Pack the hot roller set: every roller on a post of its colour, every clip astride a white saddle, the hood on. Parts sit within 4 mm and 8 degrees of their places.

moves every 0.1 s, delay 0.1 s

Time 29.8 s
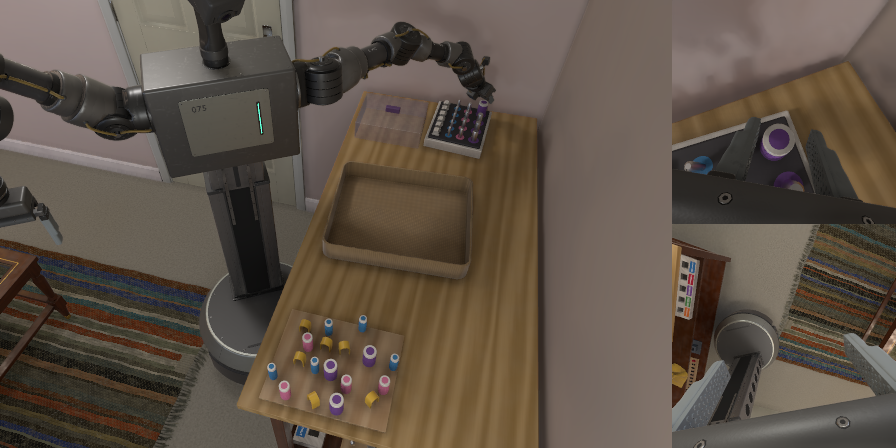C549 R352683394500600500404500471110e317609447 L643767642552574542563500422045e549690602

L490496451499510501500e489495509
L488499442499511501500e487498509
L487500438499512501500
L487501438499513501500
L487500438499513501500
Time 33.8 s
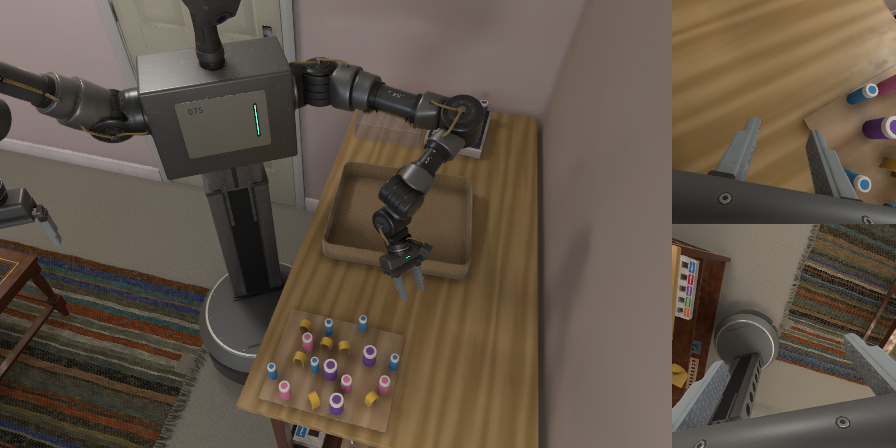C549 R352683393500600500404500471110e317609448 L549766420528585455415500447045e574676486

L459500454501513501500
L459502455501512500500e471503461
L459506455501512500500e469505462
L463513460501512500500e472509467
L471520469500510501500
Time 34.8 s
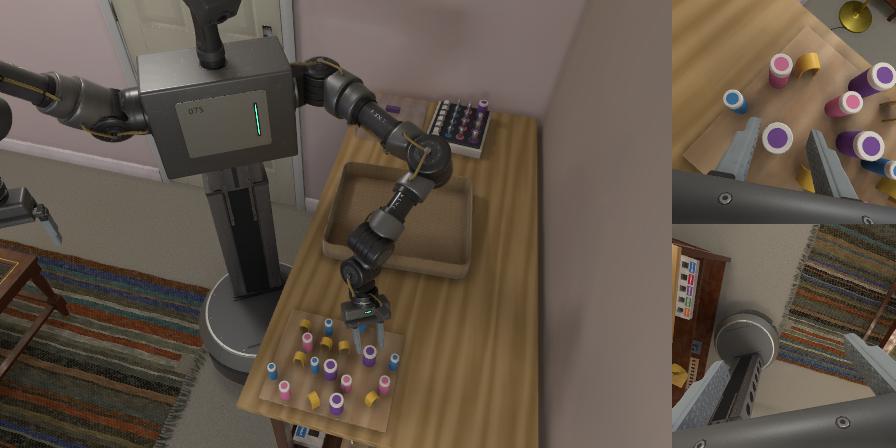C549 R352683393500600500404500471110e317609448 L522776388512587452403500476045e553684459

hold
hold
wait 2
L500500502
L501500503
L501500503
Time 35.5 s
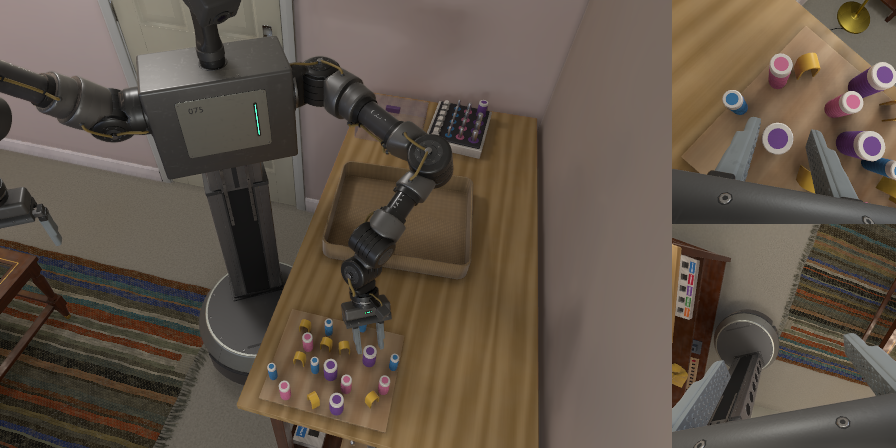C549 R352683393500600500404500471110e317609448 L522776388512586451403500476045e554684460

hold
hold
hold
L499505501
L499511501
L500519502
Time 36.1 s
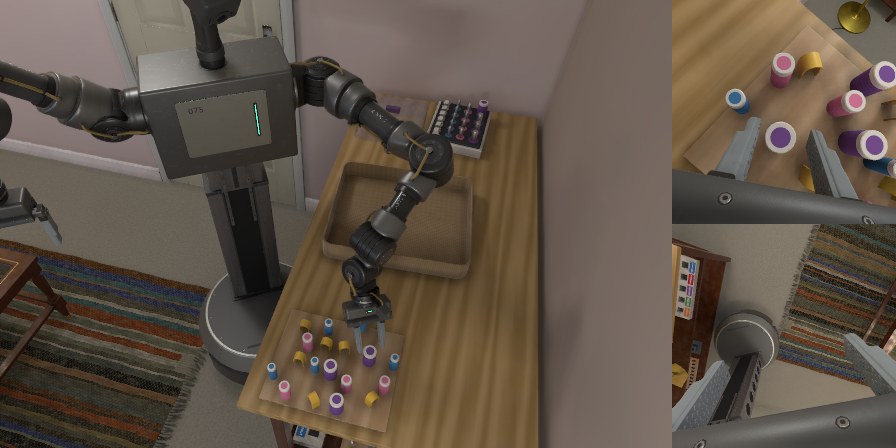C549 R352683393500600500404500471110e317609448 L522777389512586451403500476045e554685460

L500522501
L500519501
L499513501500500500500
hold
hold
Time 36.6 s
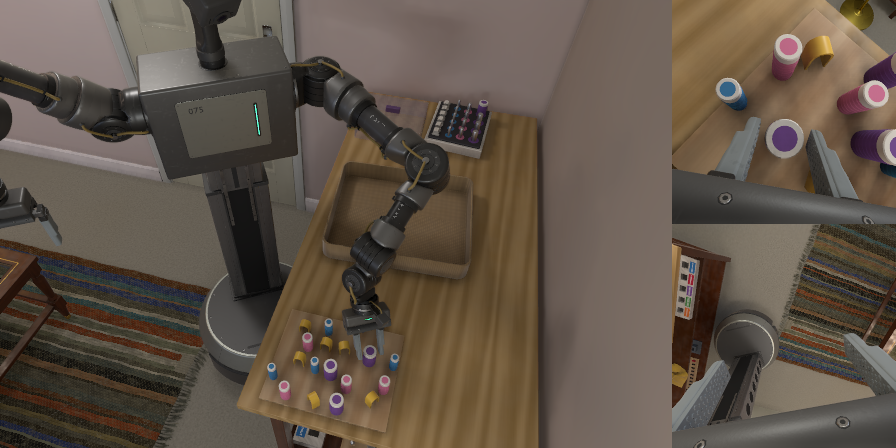C549 R352683393500600500404500471110e317609448 L523785389512586451403500476045e553691460

L499500501
hold
hold
L500500501500500500483
hold
hold
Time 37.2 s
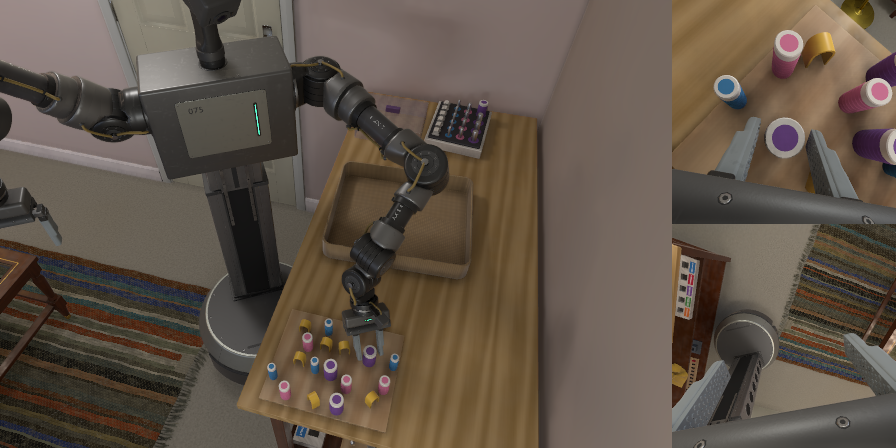C549 R352683393500600500404500471110e317609448 L522786389512587451403500476045e553691460

hold
hold
hold
L500496501500499500494
L500489501500498500500
L502476504500495500500
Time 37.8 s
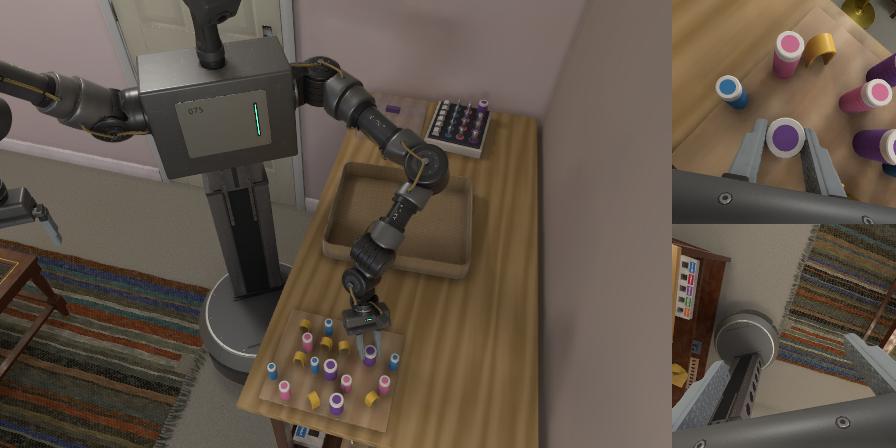C549 R352683393500600500404500471110e317609448 L523785389512587452403500475033e553691460

L506463509500493500500e505474501
L512454516500490500500
L519454525500489500500
L525461532500488499500
L530469538501489499500
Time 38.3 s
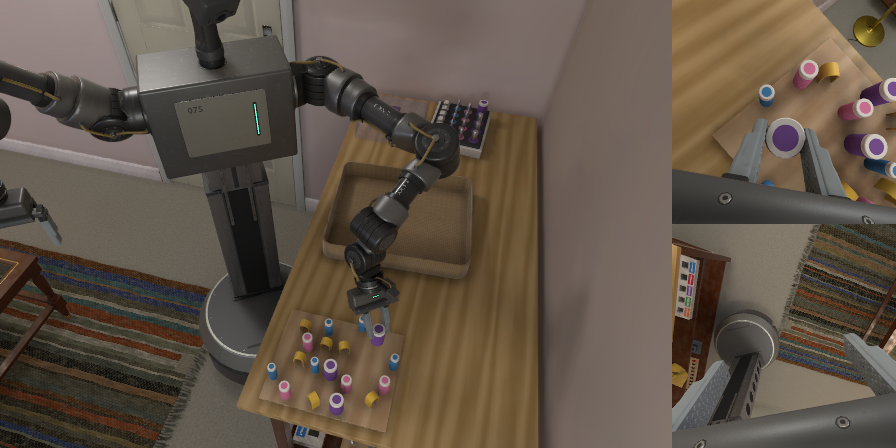C549 R352683393500600500404500471110e316608448 L528766396519586453408499462033e558679463

L533480542501489500500
L536490547501488500500
L537497550500487500500
L538499550500488500500e524498537
L538500551500488500500e523498540
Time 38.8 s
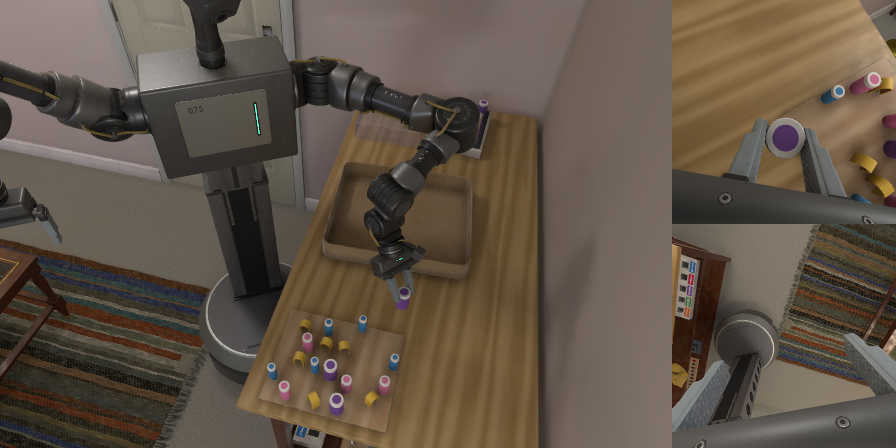C549 R352683393500600500404500471110e316608448 L546759418528586458417500444033e570673478

L538500552501488500500e521498542
L536500552501488500500
L536501552500488500500
L535500552500488499500
L535500553500487499500
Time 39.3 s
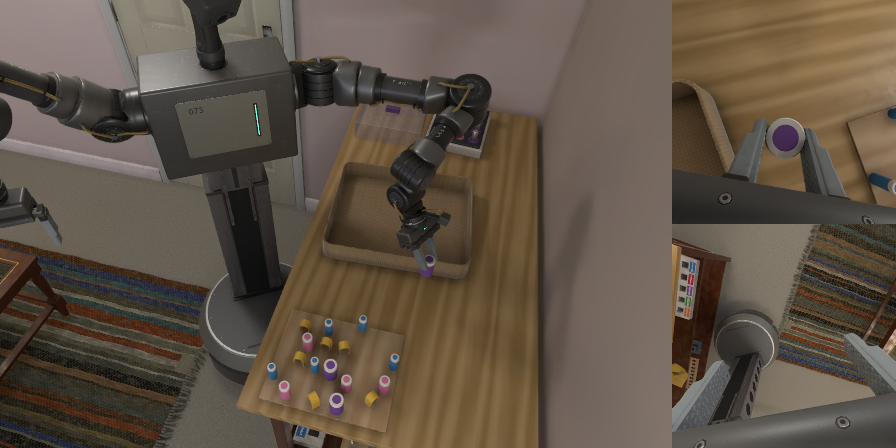C549 R352683393500600500404500471110e317609448 L565759443536587465431499428033e580673502

L534500553500487500500
L534500554500488500500
L533500554500488500500
L532500555500488499500
L531500555500488499500
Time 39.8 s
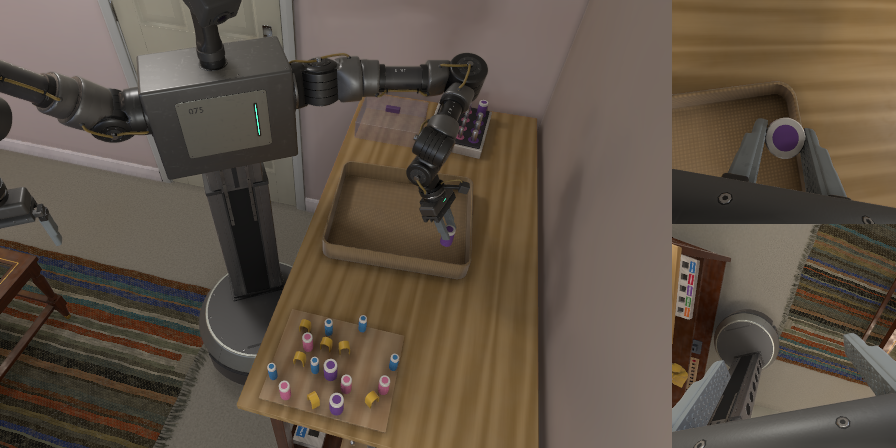C549 R352683393500600500404500471110e317609448 L582759470542587473448499415033e585677533

L529499555500488500500
L528500555500488500500
L528500556500488500500
L528500557501488500500e480501550
L526499557500488500500e477499547
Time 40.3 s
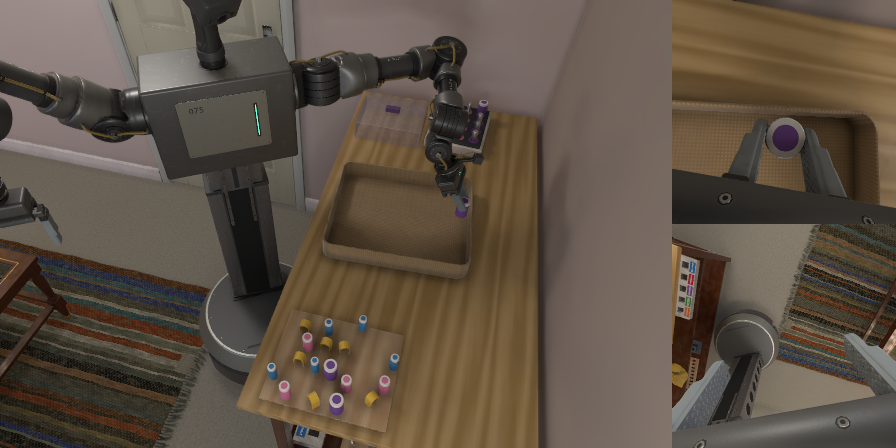C549 R352683393500600500404500471110e317609448 L597759498547587483466499406033e577682565

L525500558500487499500e476500544
L524500558500487499500e474506540
L523499557500488499500
L522499559500488500500
L520498558500488500500e473504530
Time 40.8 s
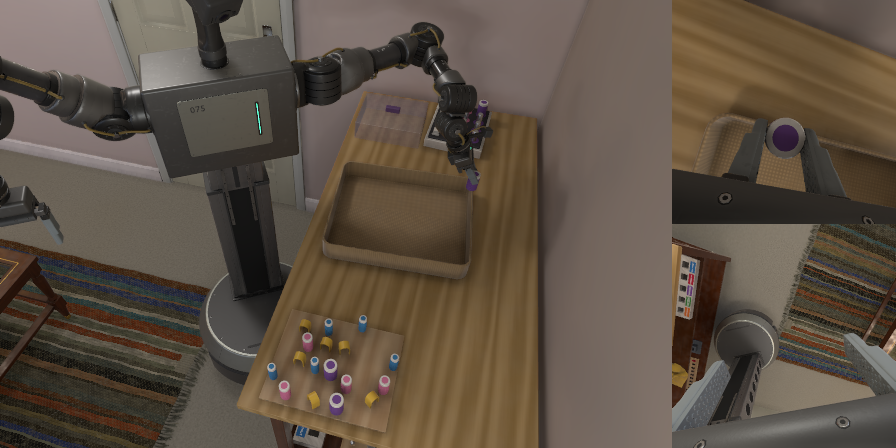C549 R353682394500600500404500471110e317609447 L610759527549587493487499401033e564683588

L519498558501488499500e474506528
L517498557501488499500
L517498559501488499500
L517499559500488500500e480501518
L517500561500487500500e482505515
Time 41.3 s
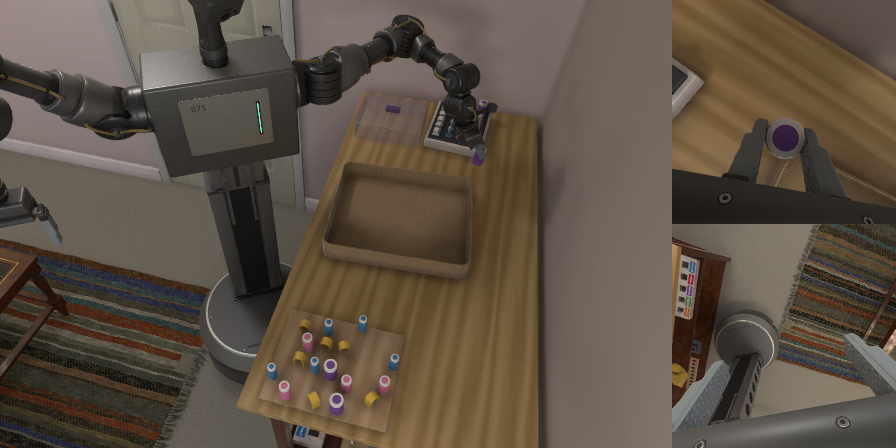C549 R352683394500600500404500471110e316609447 L620759556550587504508500400033e551684601

L517500560500487499500
L516500561500488499500
L515499560500488500500
L513499560501488500500e497501502
L513498560501488499500e500502500
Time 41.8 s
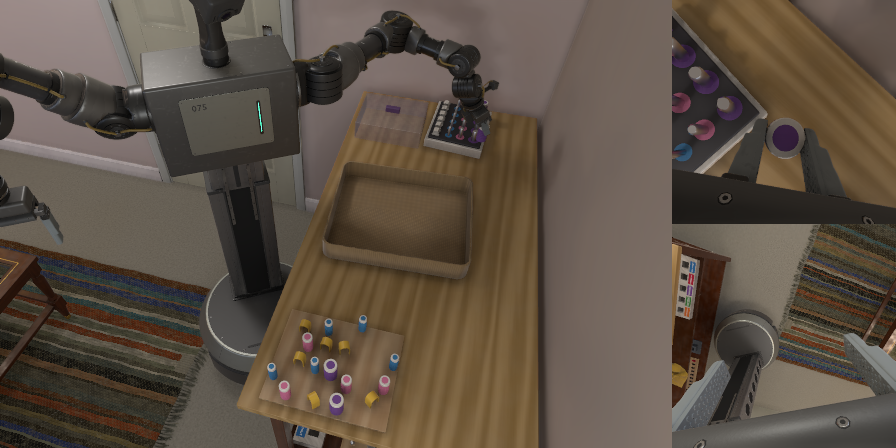C549 R352683394500600500404500471110e316609447 L629759587547587514529500404033e543683607

L513499560500488499500e504502497
L513499560500488499500e510501493
L513500560500487500500e513502490
L512501555501488500500
L510501549501490500500
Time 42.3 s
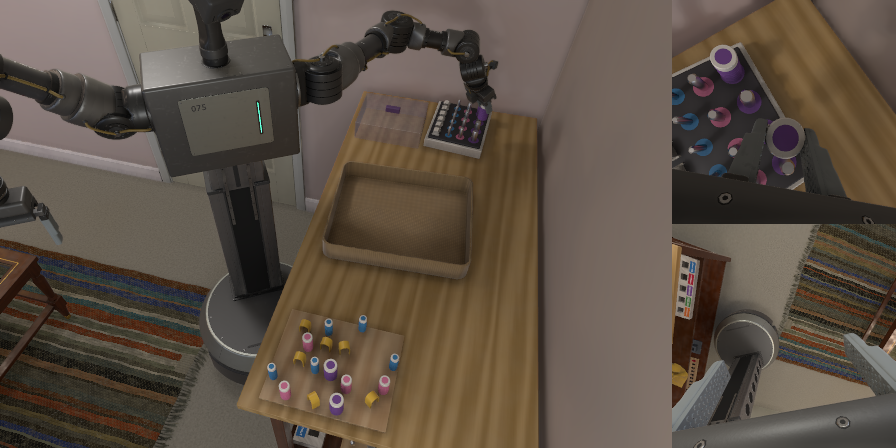C549 R352683394500600500404500471110e316609447 L636759617543587523548499412033e544683607

L507502536501493499500
L503503523500495499500
L501504511
L499502503500499500500
hold
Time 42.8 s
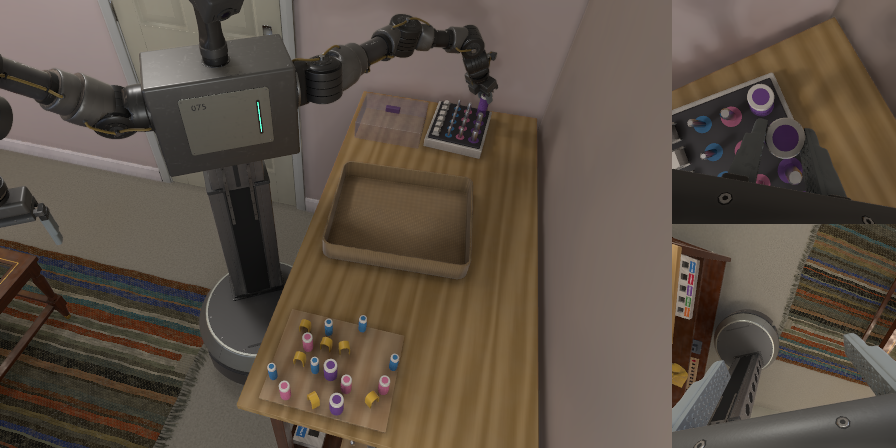C549 R352683394500600500404500471110e316609447 L639761631541587528556499417033e549684603

hold
L498500499
L498501499
L498507499
L498513499
L498518499
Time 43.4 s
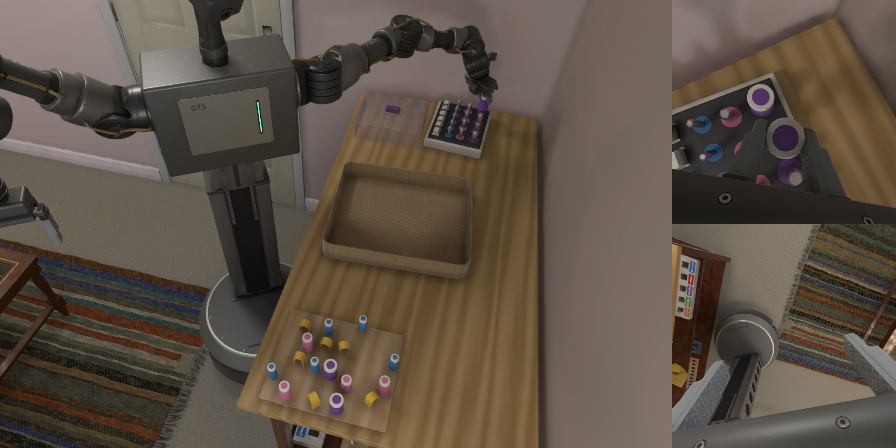C549 R352683394500600500404500471110e316609447 L639762631541587528556500417033e550685602

L498520499
L497524499
L497527499
L498523500
L498516500
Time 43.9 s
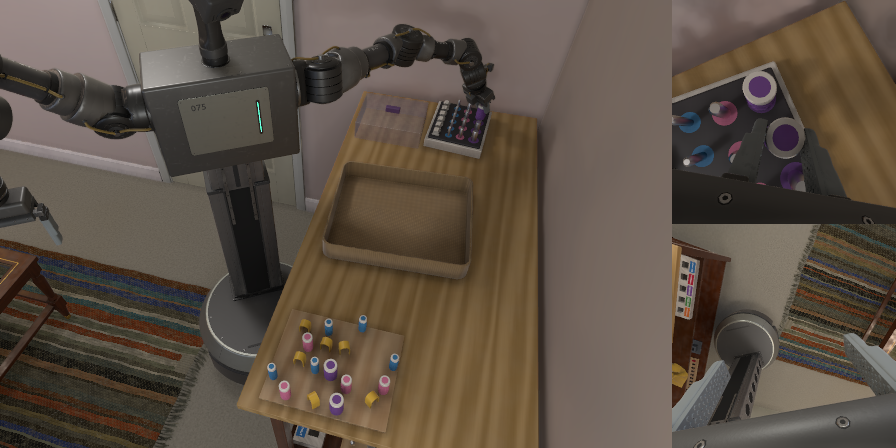C549 R352683394500600500404500471110e316609447 L639773631541587528556500417033e551692600

L498507500
hold
hold
hold
L498500500501499500513
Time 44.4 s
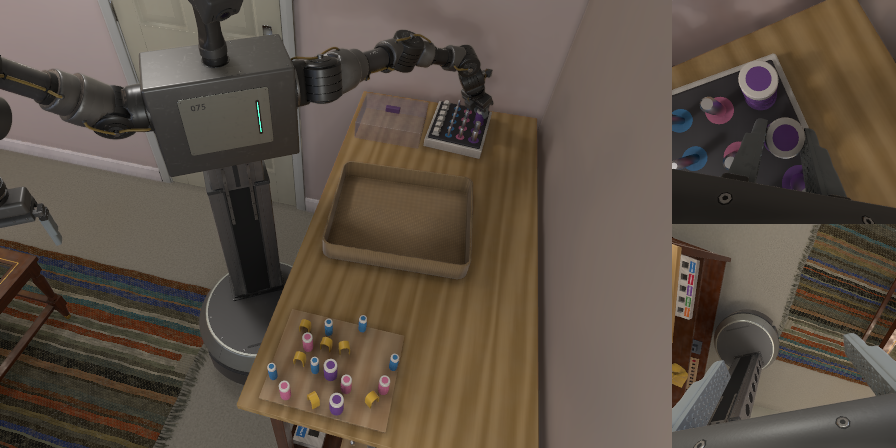C549 R352683394500600500404500471110e316609447 L639777631541587528556500417033e552694598

hold
L498500501500500500500
L498500500
L497496499
L497489498
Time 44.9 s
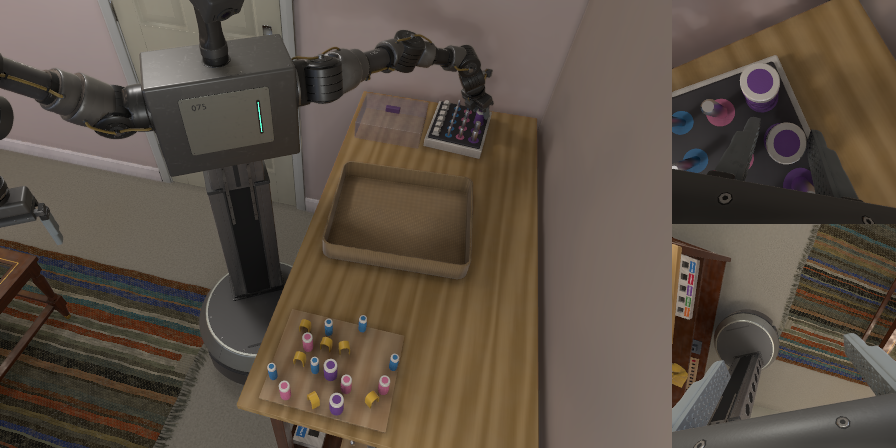C549 R352683394500600500404500471110e316609447 L639777632541587528557500418046e552695598

L497482499
L497478497
L495480489500503500500
L492486476500506500500
L488493462500509500500e485499512
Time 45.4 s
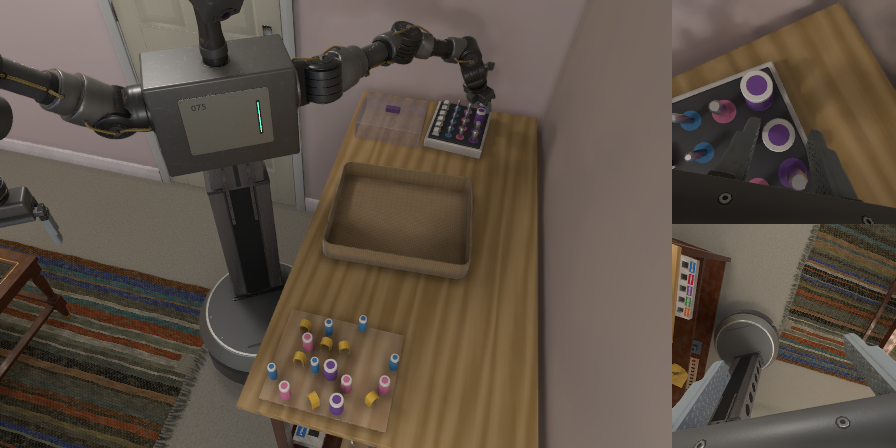C549 R352683394500600500404500471110e316609447 L639768629542587527555500416046e550689601

L485497450500511500500e485504511
L484499442500513500500
L484500439499514500500
L483501439499514500500
L483501440499514500500e499505500
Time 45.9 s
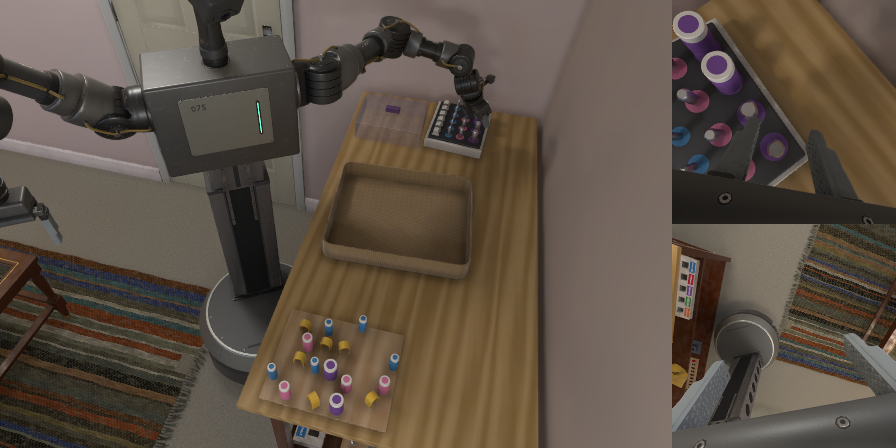C549 R352683394500600500404500471110e316609447 L632767603547586518536500407046e542688608

L483500440500514500500e503506497
L482500440500514501500e507504495
L482500440500514501500e510504493
L481501440499514501500
L481500440499514500500
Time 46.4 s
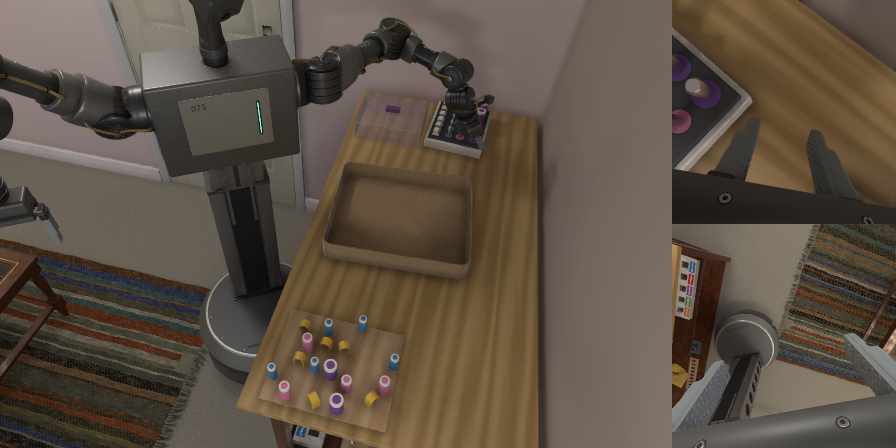C549 R352683394500600500404500471110e316609447 L624767573550587507513501401046e542689607

L480500441500514500500
L480500441500514500500e519503486
L479500442500514500500e520504484
L479500443500514500500e522503481
L478499441500514501500e526501477
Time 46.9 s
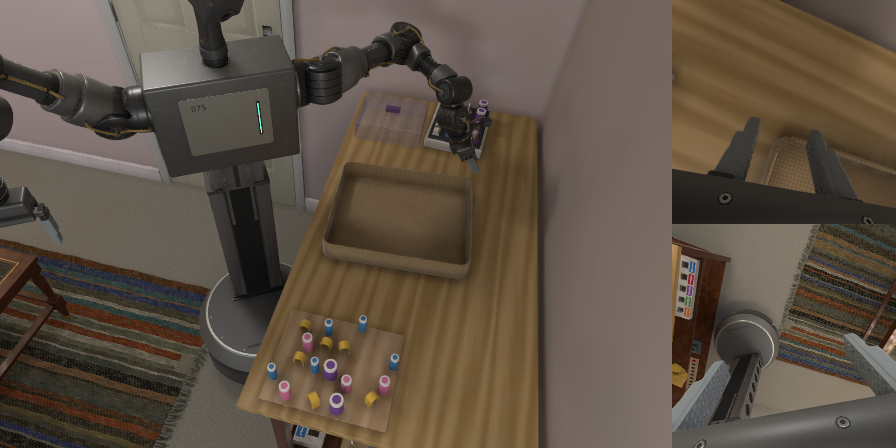C549 R352683394500600500404500471110e316609447 L614767544550586495489501401046e550690602

L477499441499514501500e526501474
L477499442499514500500e526499471
L476500443500514500500e528498469
L475500443500514500500e529495463
L474500443500514501500e529494460
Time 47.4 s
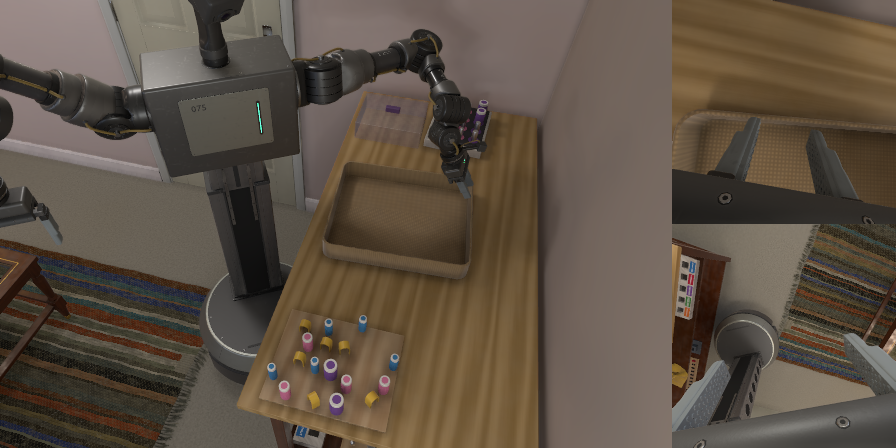C549 R352683394500600500404500471110e316609447 L604767515547586483466500406046e563689588

L473500444500514501500
L473499444500514500500
L472499445500514500500
L471499444500514500500
L469499445500514500500
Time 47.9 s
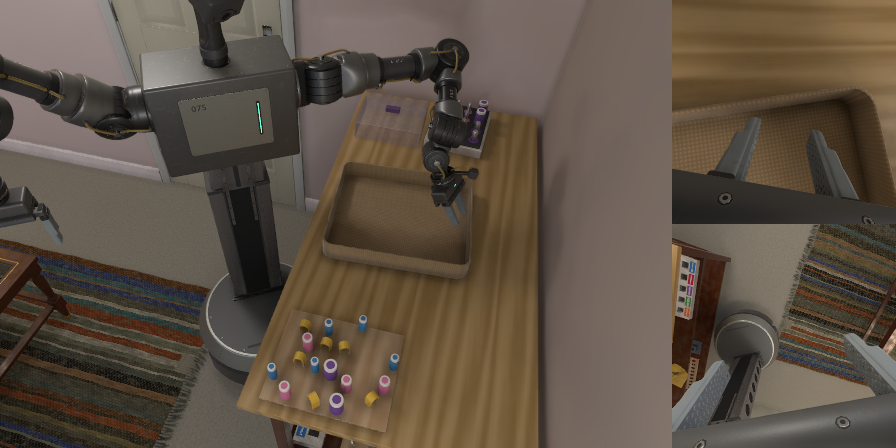C549 R352683394500600500404500471110e316609447 L591768487542587472444500417046e578683564

L469499445500514500500
L468499446500514501500
L468500448500513501500e505499448
L467499448499513500500e502501448
L467500450499514500500e500498448
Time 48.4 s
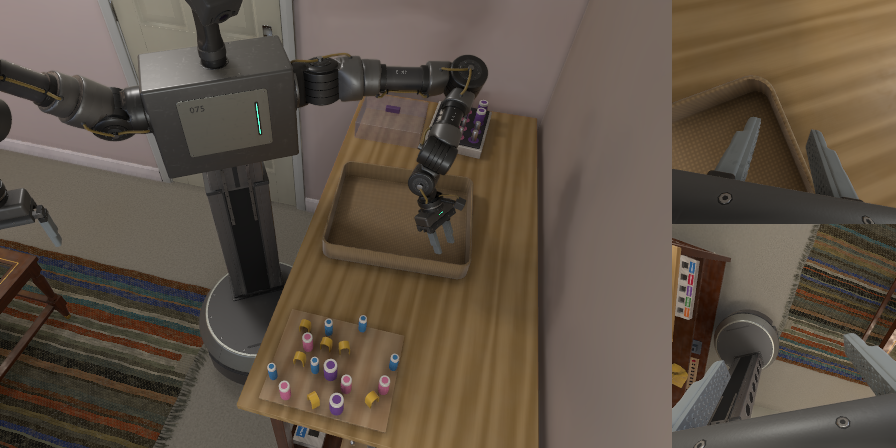C549 R352683393500600500404500471110e317609447 L576768459534587464426501432046e585678534

L469499451499514500500e496495446
L468500452500514501500e492498446
L467500452500514500500e491501447
L464499450500514500500e487501448
L463500451500513500500e484501450
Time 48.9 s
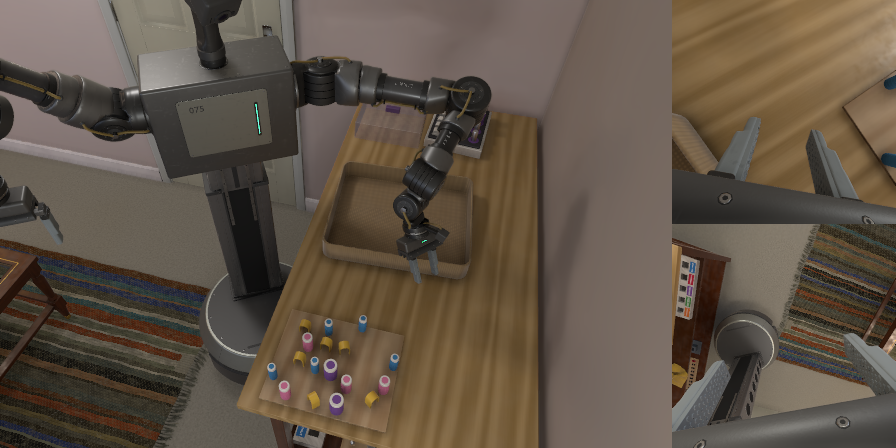C549 R352682394499600500404499471110e317608448 L560768434524587457412500452046e582678507

L462499449499514500500e483499451
L463499452499514500500
L463498452499514500500
L463499454500514500500
L462500452500514500500
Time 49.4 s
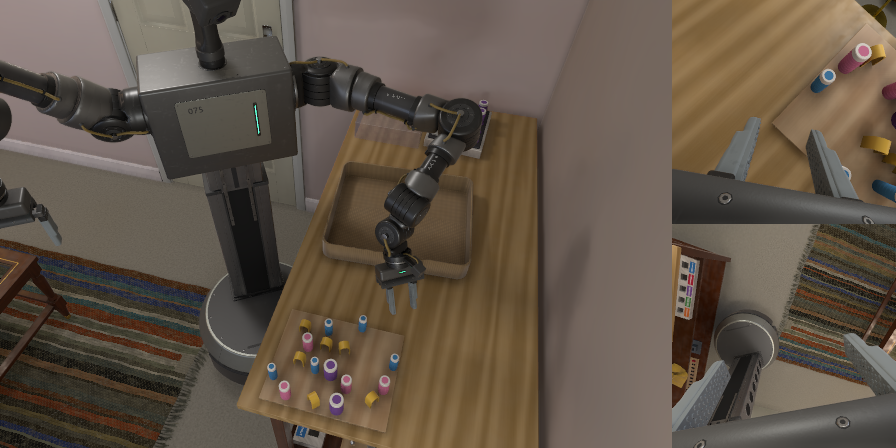C549 R352683394500600500404500471110e317609448 L542767409513587452403500474046e573678484

L462500453500514500500
L461499453499513500500e471501461
L461499454499514500500
L461499454499514500500
L460499454500514500500
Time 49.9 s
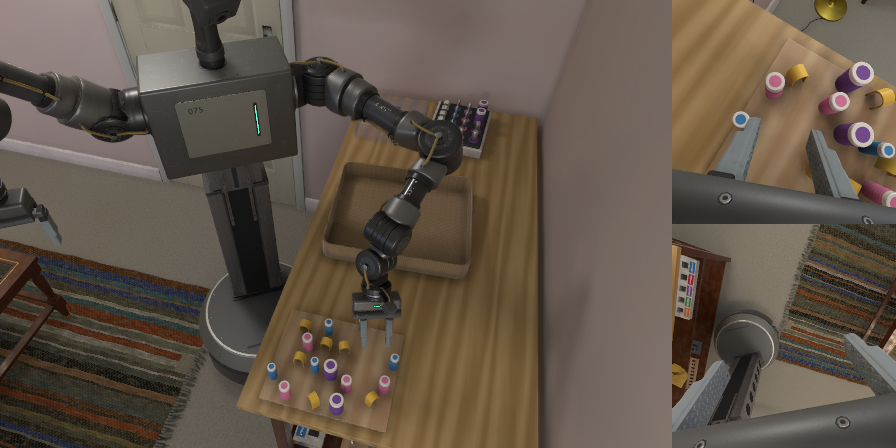C549 R352683393500600500404500471110e317608448 L523768385501587450400500498046e559678465

L461502455500513500500
L462505456500513500500
L465510460499513500500
L471516468499511500500
L481519480499508500500
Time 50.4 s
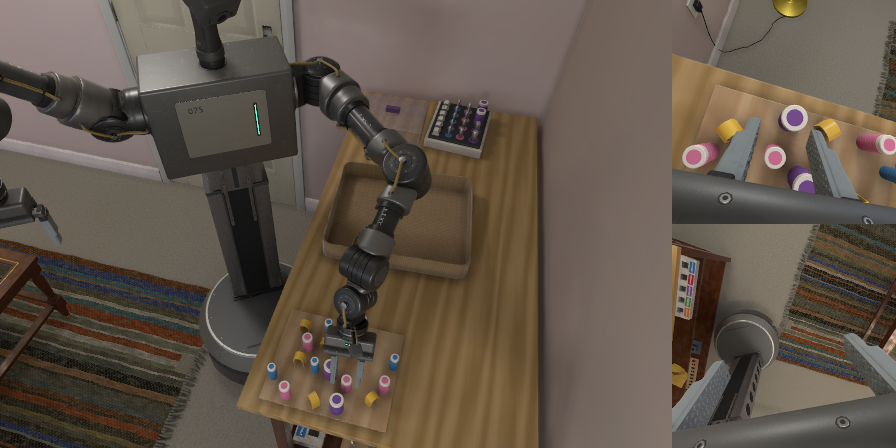C549 R352683393500600500404500471110e317608448 L505770362490587451402500521046e539682449

L490517490499505500500
L498511498500503500500
L500505501
hold
hold
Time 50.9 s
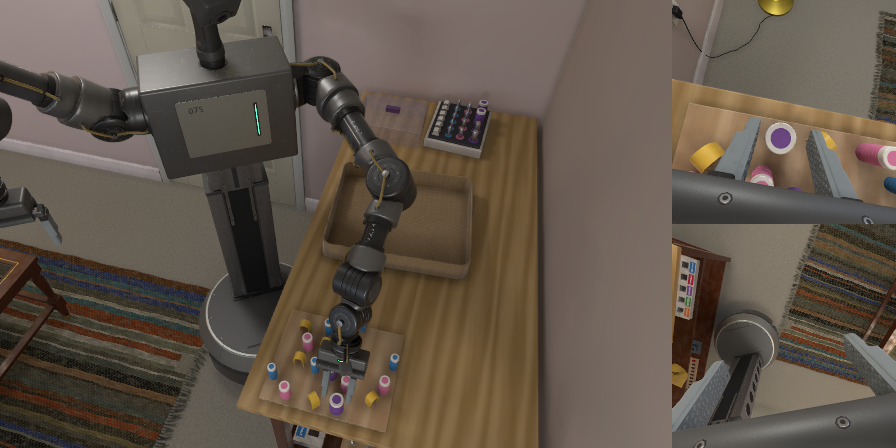C549 R352683393500600500404500471110e317608448 L501776358486587452404500528046e531688445

hold
L500505501
L500511502
L500518502
L499521501
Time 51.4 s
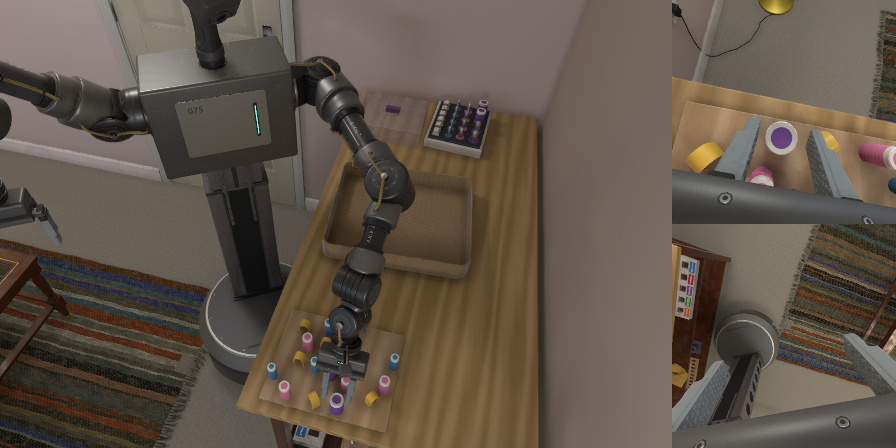C549 R352683393500600500404500471110e317609448 L501779358486587452404500528046e530690445

L499519501
L499513502
L500506501
hold
hold
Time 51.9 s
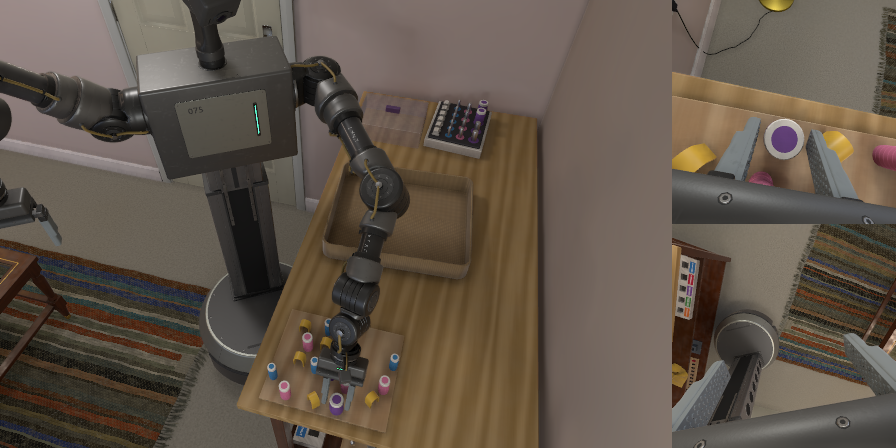C549 R352683393500600500404500471110e317609448 L501786358486587452404500528046e528695444

hold
hold
L500499502500500500483
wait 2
L499500501
hold
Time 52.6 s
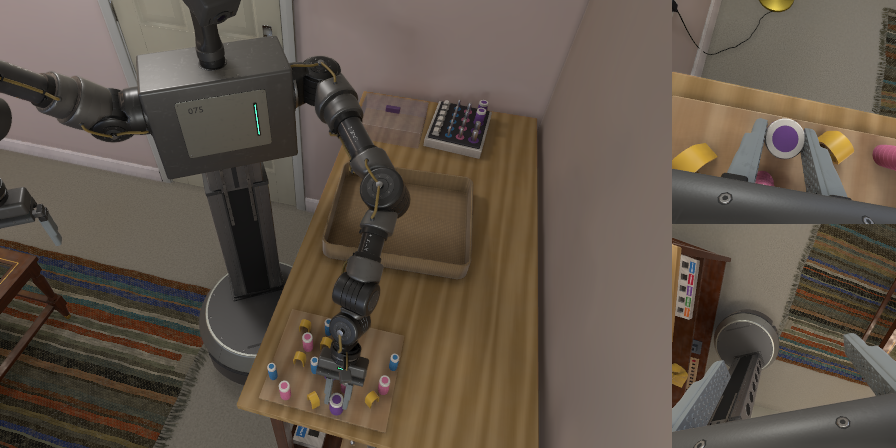C549 R352683393500600500404500471110e317609448 L501786358486587452404500528033e528695444

hold
L500496501499500500493
L500489501499500500504
L502477503500497500500
L503465506500493500500
L509456512500489500500e518466505
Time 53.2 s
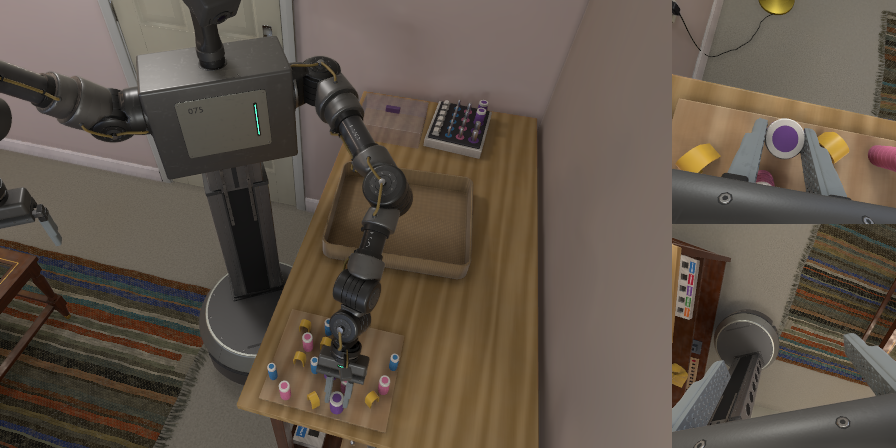C549 R352683393500600500404500471110e317609448 L501782358487587452404500527033e530692445

L517455521500486500500e525466510
L525460530501485500500
L531468538501484500500
L536479543501484500500
L538490546500484500500
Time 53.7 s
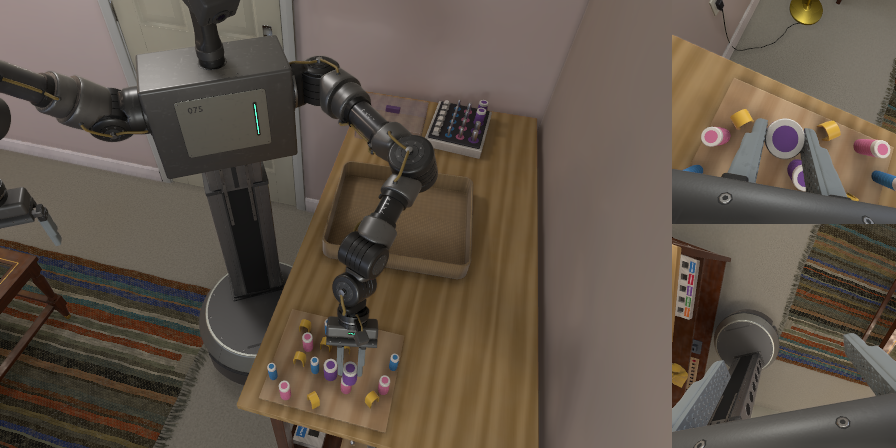C549 R352683393500600500404500471110e316608448 L510762369498586450400500504033e544677452

L540497548500483500500
L540500549500483500500
L539500549501483500500e527496529
L539501550501483500500e525496531
L539501551501483500500e524497530
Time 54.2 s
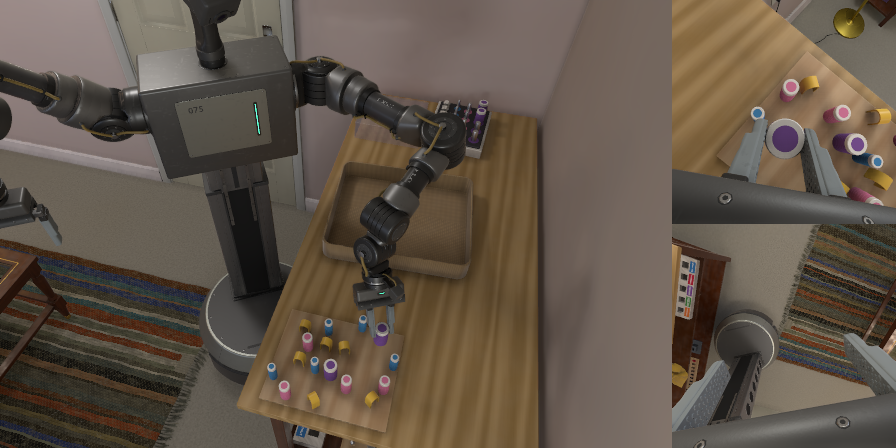C549 R352683393500600500404500471110e316608448 L530759392512586451403500475033e562674467

L539502552501483500500e523498532
L538500551500484500500
L537501552500483500500
L536501552501483500500
L536500552501483499500
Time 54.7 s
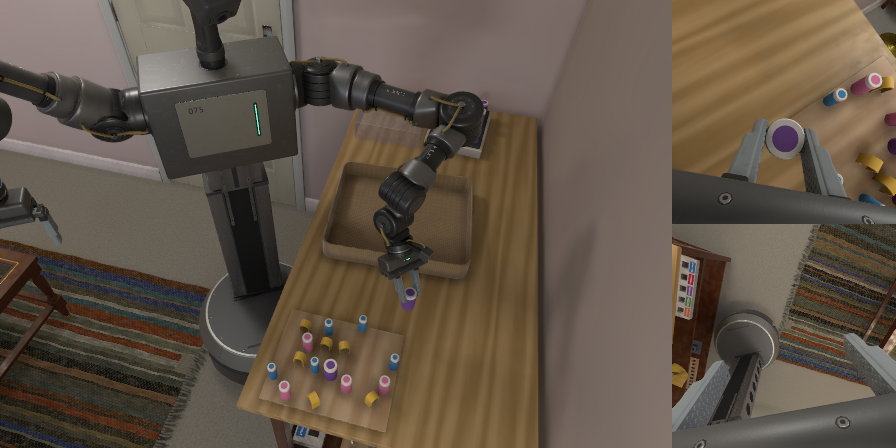C549 R352683393500600500404500471110e317609448 L549759417525586456414499449033e574673485

L535500552501484499500
L534500553500484499500
L533501554500483500500e512499541
L532501554500483500500
L531500555500483500500
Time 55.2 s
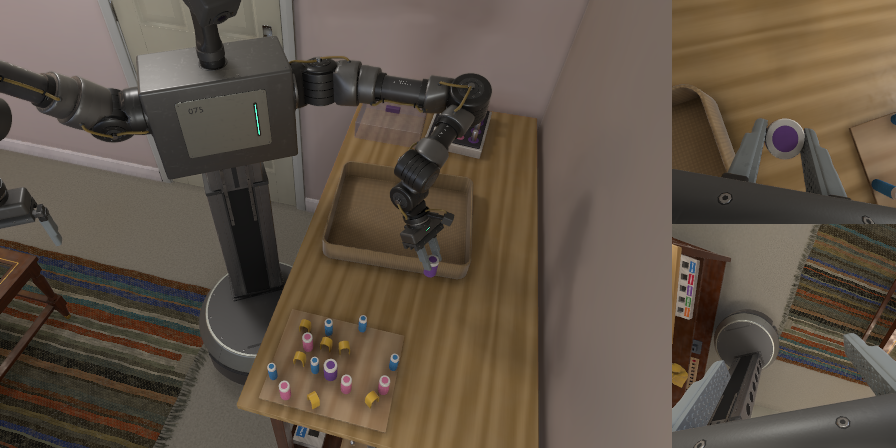C549 R352683393500600500404500471110e317609448 L567759443537586466432500427033e582673506

R498501501 L531500556501483500500
L530500555501483500500
L529500555500483500500
L528500556500484499500
L528499557500484499500
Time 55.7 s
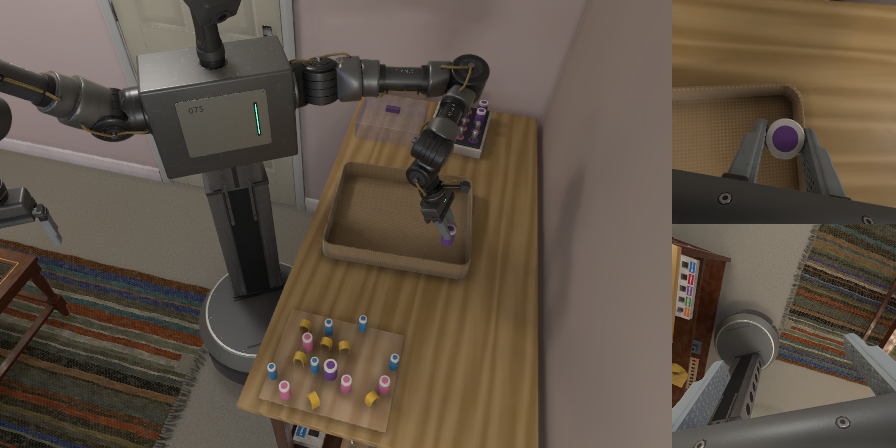C549 R352683393500600500404500471110e316608448 L582759471544587478456500410033e585676532

L526500558500483500500
L525500558500483500500
L524500558500483500500
L524500558501484499500e485502545
L522500558501484499500e484493540
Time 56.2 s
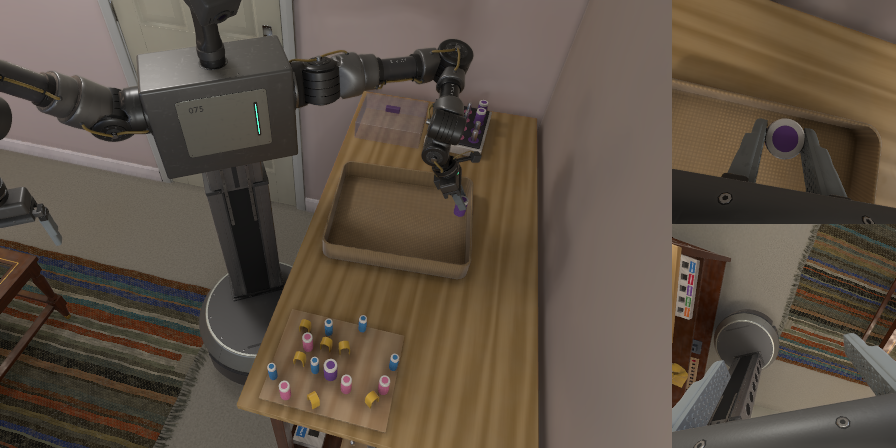C549 R352683393500600500404500471110e316608448 L596759499549587491484499401033e579681561

L522500559500484499500e482484538
L521499559500483500500e482480534
L520499560500483500500e481481532
L519498558500484499500e481485529
L517500559500484499500e479491529
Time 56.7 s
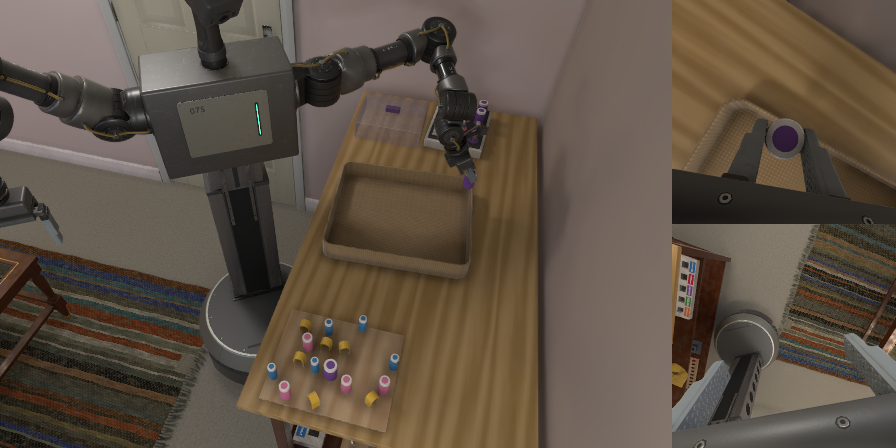C549 R352682394500600500404500471110e317609448 L608759529549587506513500401033e570674581

L516499558500483500500e481495525
L515498557500483500500e481497523
L514498558501484500500e482497520
L515498559500484499500e484500518
L515499561500483500500e487502514
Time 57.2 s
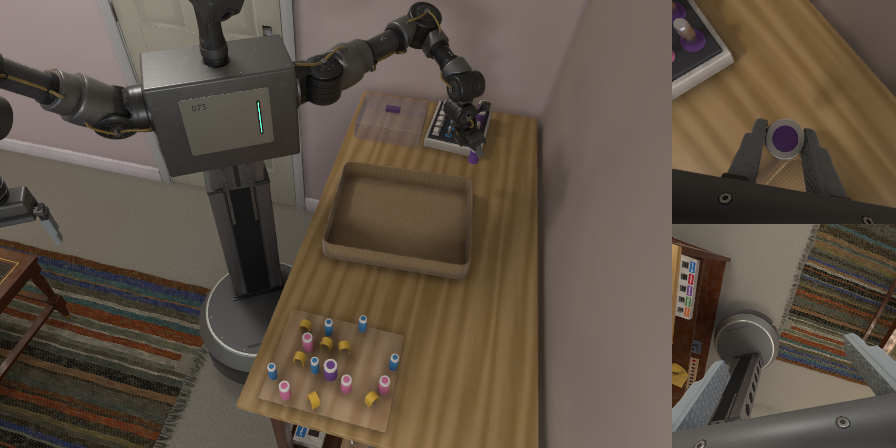C549 R352683394500600500404500471110e316609447 L617759558545587520540500408033e559671593

L516500561500483500500
L515500561501483500500
L514500560501484499500
L512499555500485499500e499505502
L510500548500487499500e503507499
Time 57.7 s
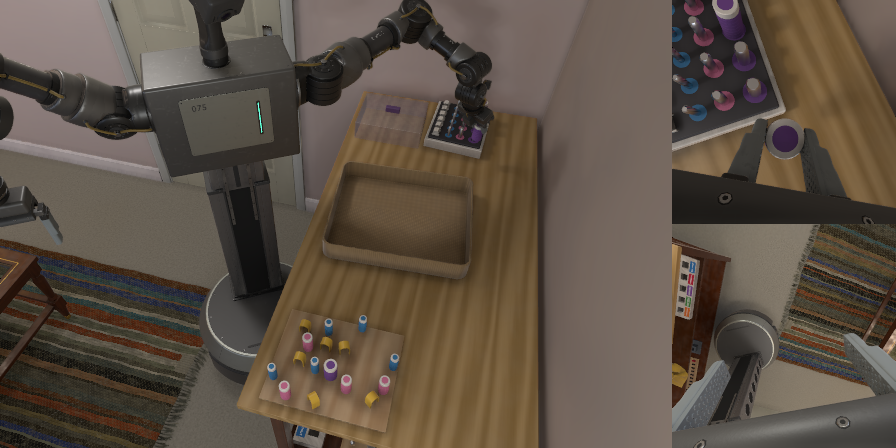C549 R352683394500600500404500471110e316609447 L625759589538587532564500424033e554670599

L507502535500490500500e507508495
L505504523501493500500
L502504511
L500502504500498499500
hold
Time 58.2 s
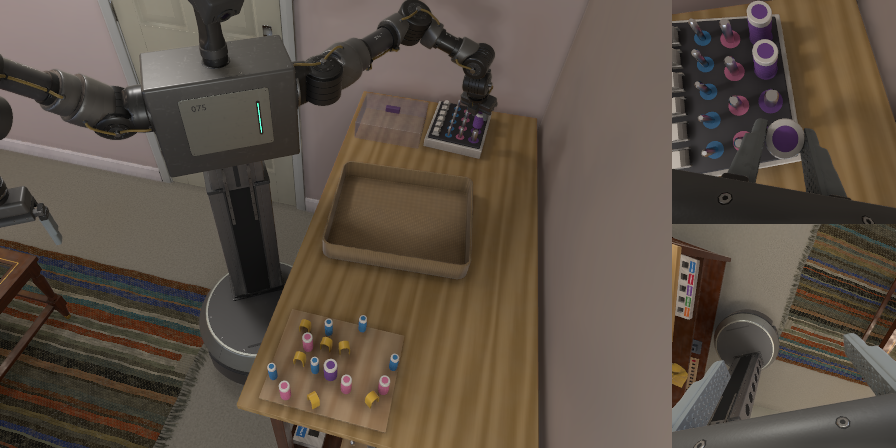C549 R352683394500600500404500471110e316609447 L629761606532587538576500435033e554672599

hold
hold
hold
L498499498
hold
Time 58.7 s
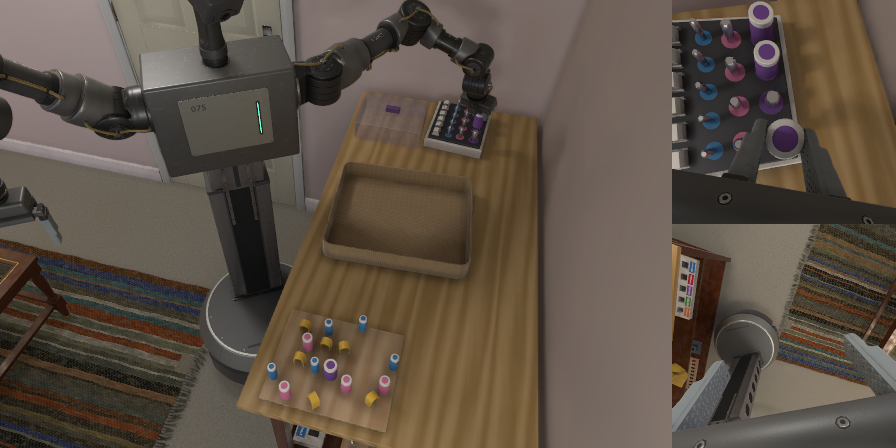C549 R352683394500600500404500471110e316609447 L629761606533587538576500435033e554672599

hold
L498500500
hold
hold
L499506499
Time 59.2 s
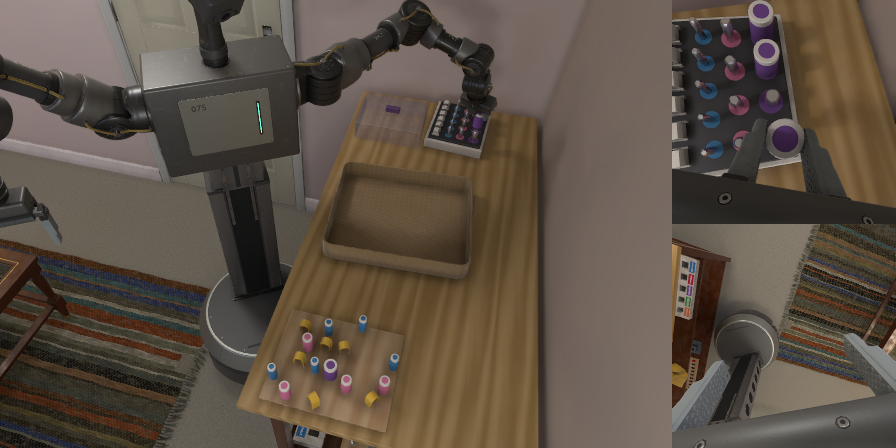C549 R352683394500600500404500471110e316609447 L629761605533587538576500435033e554672599

L498513499
L498518499
L498521499
L499525499
L498527500
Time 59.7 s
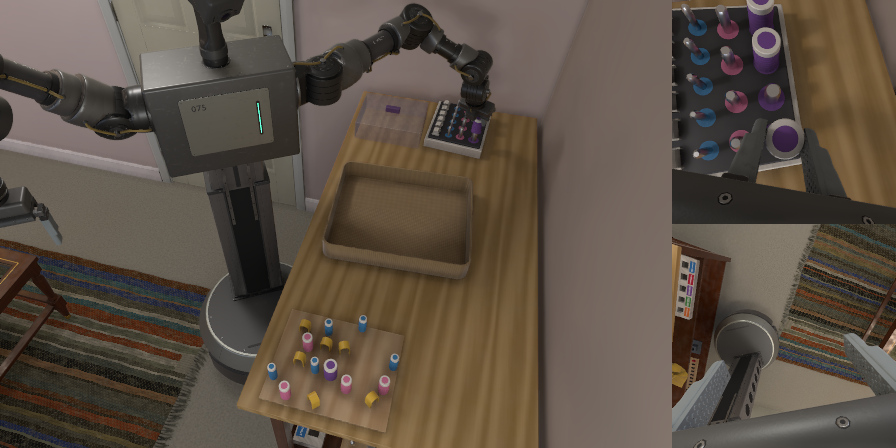C549 R352683394500600500404500471110e316609447 L629767605533587538576500435033e555675598

L498522500e506518493
L498515500
L498507499
hold
hold
